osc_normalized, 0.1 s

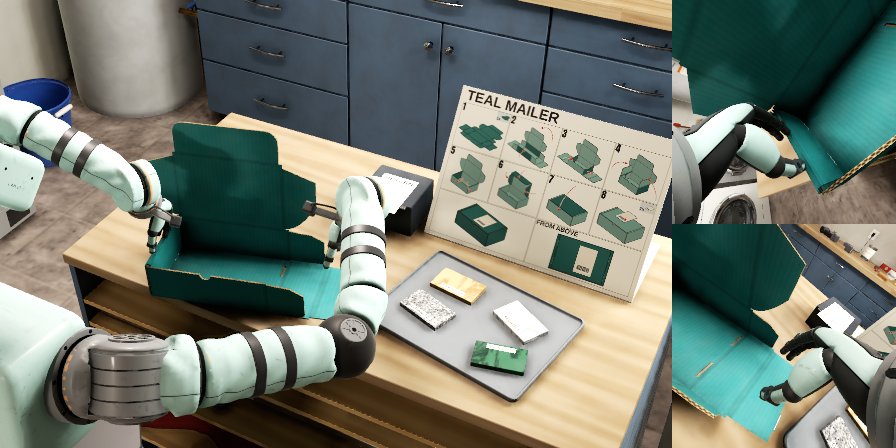R 600 -225 99, -27 25 -93, 93 32 -18, 54, tips 13 8 104, 18 74 105, 3 75 105. L 498 85 90, -13 12 -98, -95 -28 9, 40, tips 13 -12 104, 17 -64 106, 3 -66 105. Base. Camera -512 -867 1178, 68 39 -62, 48 -88 -2

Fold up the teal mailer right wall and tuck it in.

[0.088, 0.014, -0.128, -0.006, 0.000, 0.003, -0.38, 0.000, 0.000, 0.000, 0.000, 0.000, 0.000, 0.000, 0.000, 0.000, 0.000, 0.000, 0.000, 0.000, 0.000, 0.000, -0.14, 0.000, 0.000, 0.000, 0.004, -0.007, -0.005, 0.000, 0.000, 0.000, 0.000, 0.000, 0.000]
